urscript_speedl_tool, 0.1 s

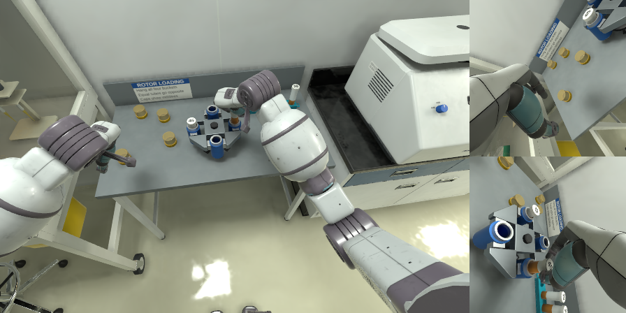R -3 564 588, 20 88 44, -88 -3 47, 14, tips 22 34 153, 23 82 154, 9 55 79. L -383 532 365, -42 91 -1, 6 1 -100, 41, tips 21 -16 153, 21 -100 155, 8 -55 93. Base. Camera 1499, 0 83 56, 100 0 0

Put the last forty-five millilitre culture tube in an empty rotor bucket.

speedl(in_tool([0.039, -0.002, 0.062, 0.00, 0.00, 0.00]), a=5) # right
rq_move(255) # right
set_thumb([0.000, 0.000, 0.000]) # right
set_index([0.000, 0.000, 0.000]) # right
set_middle([0.000, 0.000, 0.000]) # right
speedl(in_tool([0.000, 0.000, 0.000, 0.00, 0.00, 0.00]), a=5) # left
rq_move(168) # left
set_thumb([0.000, 0.000, 0.000]) # left
set_index([0.000, 0.000, 0.000]) # left
set_middle([0.000, 0.000, 0.000]) # left
set_base([0.000, 0.000, 0.00])
